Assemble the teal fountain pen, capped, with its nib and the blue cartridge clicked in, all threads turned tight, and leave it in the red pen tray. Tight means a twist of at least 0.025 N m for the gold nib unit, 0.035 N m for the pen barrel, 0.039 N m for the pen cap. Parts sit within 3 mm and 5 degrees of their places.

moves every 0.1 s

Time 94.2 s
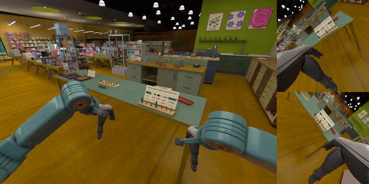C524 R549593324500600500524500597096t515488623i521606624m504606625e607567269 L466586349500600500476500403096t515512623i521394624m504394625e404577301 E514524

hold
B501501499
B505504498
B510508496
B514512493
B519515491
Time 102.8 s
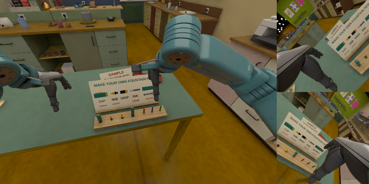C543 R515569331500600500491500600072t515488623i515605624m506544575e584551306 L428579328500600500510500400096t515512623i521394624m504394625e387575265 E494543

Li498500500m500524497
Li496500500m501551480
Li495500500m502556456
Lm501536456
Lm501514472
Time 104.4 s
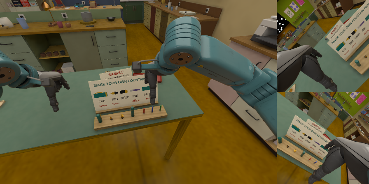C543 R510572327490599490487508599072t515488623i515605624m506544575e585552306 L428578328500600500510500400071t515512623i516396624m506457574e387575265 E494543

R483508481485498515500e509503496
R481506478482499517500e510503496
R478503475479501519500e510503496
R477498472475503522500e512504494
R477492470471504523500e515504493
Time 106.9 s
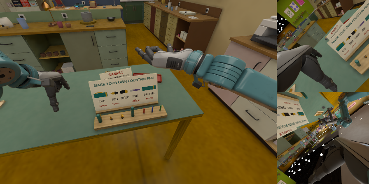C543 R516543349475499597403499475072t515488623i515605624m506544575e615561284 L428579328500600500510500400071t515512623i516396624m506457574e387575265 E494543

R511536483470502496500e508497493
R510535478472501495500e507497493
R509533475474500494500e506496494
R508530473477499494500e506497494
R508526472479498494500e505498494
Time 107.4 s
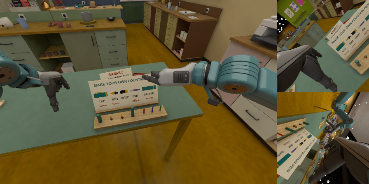C543 R521563337479547586403496478072t515488623i515605624m506544575e619560280 L428578328500600500510500400071t515512623i516396624m506457574e387575265 E494543

R507522473481498494500e505498495
R507518475483498494500e505497496
R506516477486497494500e503498497
R506512480488497495500e502498498
R505509484491498497500
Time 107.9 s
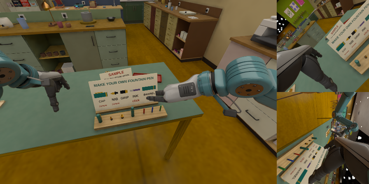C543 R525574323482572567403499474072t515488623i515605624m506544575e621559277 L428579328500600500510500400071t515512623i516396624m506457574e387575265 E494543

R503506488494499498500
R502504493496499498500
R501502497
hold
hold
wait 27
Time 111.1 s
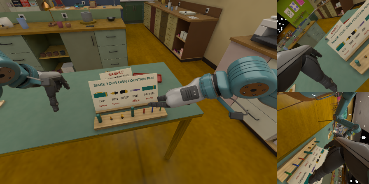C543 R526576319483576562404500473072t515488623i515605624m506544575e621558277 L428578328500600500510500400071t515512623i516396624m506457574e387575265 E494543

R499506501t500503501i500491502 L503500501500503500500t500497501i500504501
R499514504t500509502i500486502 L507501502500506500500t500495501i500506501e497495500
R498525508t500511501i500484501 L512502502500510500500t500496501e495492500
R497534511t500512501i500488500 L517502503500515500500t500495500e498495501
R496541513t500510500i500489500 L520503504500518500500t500494500
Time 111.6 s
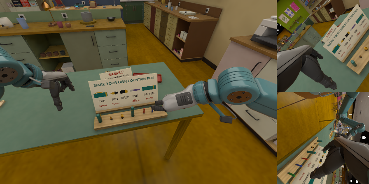C543 R525586322483577562404500473052t515499625i515588625m506544575e620563276 L433579329500600500495500400061t515507624i516406627m506457574e386573266 E494543

R496544515t500510500i500488500 L521503504500518500500t500494500
R495542517t500510500i500488500 L521503504500519500500t500494500
R494538520t500510500i500488500 L521503505500519499500t500494500
R494533522t500509500i500488500 L521503504500519499500t500494499i500492498
R494529522t500509500i500492500 L521503504500519500500t500494496
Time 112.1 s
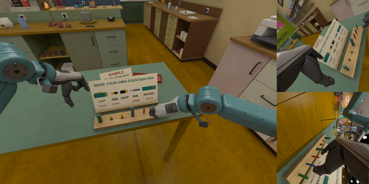C543 R522607332482576562404500473029t515513625i515571626m506544575e615573277 L444581331500600500461500408051t515497624i516406627m506457574e390574269 E494543

R495521517t500509500i500494500 L521503504500519500500t500494493
R496514512t500510500i500496500 L522503504500518500500t500496493
R498507506t500511500 L521502504500518499500t500497494
Rt500504499i500494499m500500499 L521503504500519499500t500495491
Rt500502500i500499500m501500500 L521503504500519500500t500495491
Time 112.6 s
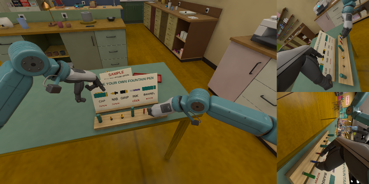C543 R520614338482576562404500473012t515527625i516564626m506544574e611576279 L456582333500600500432500427046t516489614i516399625m506457574e396574275 E494543

Rt500503500m501500500 L521503504500519500500t501493492
Rt500503500m500500501 L522503504500519500500
Rm499500500 L522503505500519500500t500496498
L521503504500518500500t500495499
L521503504500518499500t500495500
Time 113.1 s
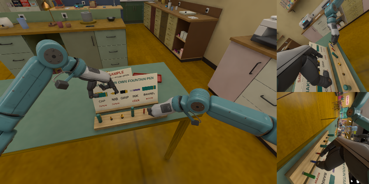C543 R520614338483576562404500473010t515529625i516564626m506544574e611576279 L467584335500600499411499455038t516481607i516399625m506457574e405573282 E494543

L521503504501519499500
L520504504501519500500
L517506503500517500500
L514511503500514500500
L509521502500508500500t500503499i500501500
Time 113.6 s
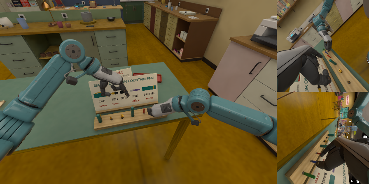C543 R520614338483576562404500473009t515529624i516564626m506544574e611576279 L477587337500600500401500486035t517478607i516399625m506457574e414571287 E494543

L506529501500503500500t500501499i500505501m500500498
L502529500t500499500i499503500m500500501
L501521500m500500501
L500511500m500500501
Li500495498
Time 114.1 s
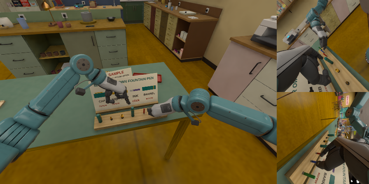C543 R520614338483576562404500473009t515529624i516564626m506544574e611576279 L479599337500600500401500489030t517477606i515407627m506457575e415577285 E494543

L499501500i500495498
hold
Lt499503500i500495499
Lt500500499i501500500m500500497
Lt500498499i500505501
Lm500500497
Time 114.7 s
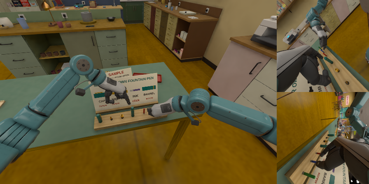C543 R520614338483576562404500473009t516529624i516564626m506544574e611576279 L478599337500600500401500488031t516477606i515407627m506456572e415577285 E494543

Lt500503500i500494498m500500502
Lt500501501i500493498
R500501500
R500504503 Li500496498
R500508506 Li500496498
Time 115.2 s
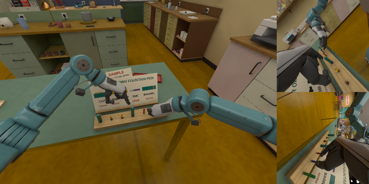C543 R520614338483576562404500473009t515529624i516564626m506544574e611576279 L478599337500600500401500488031t517478607i515407627m506456574e415577285 E494543

R499511509 Li500496498
R499514511 Lt500504499i500493498
R498513510 Lt500501499i500498499m500500499
R498510508 Lt500498499i500503501m500500497
R499505504500501500500 Lt500496499i500505501
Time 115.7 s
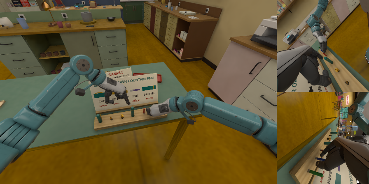C543 R520621343482576562404500473009t515529624i516564626m506544574e608579280 L478599337500600500401500488032t516479606i515408627m506456573e415577285 E494543

R500502501 Lm500500497
Li500502500m500500497
Lt500499500m500500497
Lm500500497
Lt500499500i500501500m500500497
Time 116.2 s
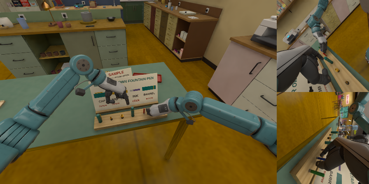C543 R520621344483577562404500474009t515529624i516564626m506544574e608579280 L478599337500600500401500488026t516475605i515412628m506456568e415577285 E494543

Lt500505501i500491497m500500506
Lt500502501i499494497
hold
Li500502500
Li500506497
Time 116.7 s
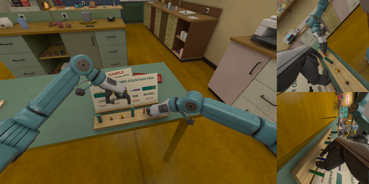C543 R520621343483577562404500474009t515529624i516564626m506544574e608579280 L478599337500600500401500488031t517477606i515407625m506456574e415577285 E494543

Li500506496
Lt499505500i500506493
Li500504492
Lt500504500i500504492
Rt500505500i500494500 Li500504492
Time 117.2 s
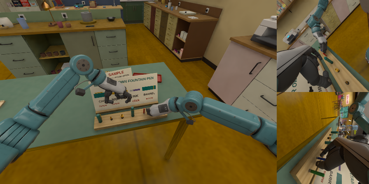C543 R520621344483577562404500474009t515529624i516564626m506544574e608579280 L478599337500600500401500488030t516482606i515417614m506456574e415577285 E494543

R499500500 Li500504492
Rt499505500i500493500 Li501505494
Rt500505500i501493500 Li501505497
Rt500505500i501494500 Li501505499
Rt500505500i501494499 Li501505500
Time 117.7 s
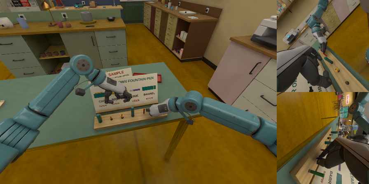C543 R520621344483576562404500474000t515536625i516555627m506544574e608579280 L478599337500600500401500488026t516482606i516425608m506456574e415577285 E494543

Rt500502499 Li501505500
Rt500506498i501492497m501500498 Li501505500
Rt501507497i501492497m501500497 Li500505500
Rt501509497i501491497 Li500505500
Rm500500497 Li500505500
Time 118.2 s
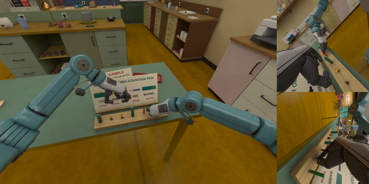C543 R520621344483576562404500474000t515536624i516554626m507544572e608579280 L478599337500600500401500488023t516482606i517432608m506456574e415577285 E494543

Rm500500497 Li501505500
Li501505500
Rt501507498m500500497 Li501505500
R500497500 Li500505500
R500491500m500500497 Li500505500
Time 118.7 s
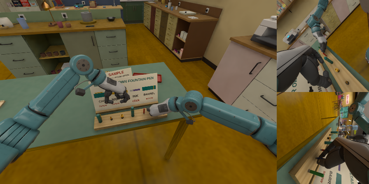C543 R520620343483577562404500474000t515536624i516554626m507544567e608579280 L478599337500600500401500488019t516482606i518440608m506456574e415577285 E494543

R499485496 Li500505500
R497482488 Li501505500
R491482481m500501498 Li501505500
R480484477 Li501505500
R469489478499500499500 Li500501499
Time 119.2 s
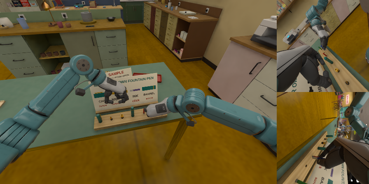C543 R513612335483577562404500474000t515536624i516554626m507545564e608578281 L478599338500600500401500488015t516482606i519447608m506456574e415577285 E494543

R460495483 Lt500496500i500502499m500500499
R455498488 Li500502500m499500500
R454499490 Lt500496500m500500501
R456500491 Lt501495500m500500501
R462500495 Lt501495500
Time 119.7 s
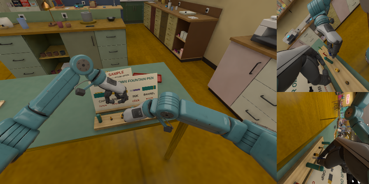C543 R490611329484577561404501474000t515536624i516554626m507545564e590586289 L478599337500600500401500488008t517476606i519449608m506457574e415577285 E494543

R471500501 Lt501495500
R479500509499499500500 Lt501495500
R485500513 Lt500495500
R489500514 Lt500495500
R493500511 Lt500495500
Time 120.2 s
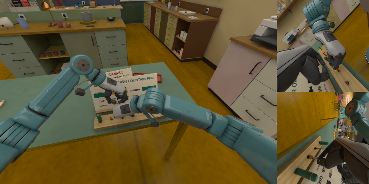C543 R481611335484578561404501473000t515536624i516554626m507545564e578586293 L478599337500600500401500488000t518468607i519449608m506457574e415577285 E494543

R496500505 Lt500495500
Lt500495500
Lt500495500
Lt500495500
Rt499502500 Lt500495500
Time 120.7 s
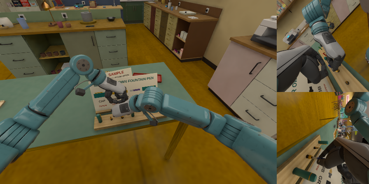C543 R480611335483578561404501473000t515536624i516553626m507545564e577586294 L478599337500600500401500488000t518461607i519449608m506457574e415577285 E494543

Lt500495500
Lt500498499i500503499m500500499
Ri501494498 Lt500498498m500500497
Rt501505499i501496499 Li501503498
Lm500500497
